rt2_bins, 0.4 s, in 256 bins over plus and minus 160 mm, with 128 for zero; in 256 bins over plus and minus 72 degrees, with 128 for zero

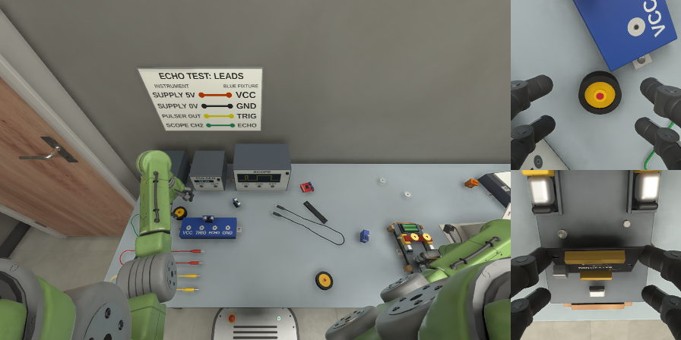R 271 -602 872, 0 0 -100, 0 -100 0, 65, tips 19 -41 146, 18 40 146, -18 47 147, -18 -47 147. L 483 296 898, 0 0 -100, -87 50 0, 67, tips 19 42 146, 18 -41 147, -18 -42 147, -18 42 147. Base. Head 0 52. Camera 108 -2 1598, 62 0 -79, 0 -100 0

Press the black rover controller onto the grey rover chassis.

0 133 128 121 128 128 128 153 128 128 128 128 128 128 128 128 128 128 128 128 128 128 128 128 128 128 119 128 128 128 128 128 128 128 128 128 128 128 128 128 128 128 128 128
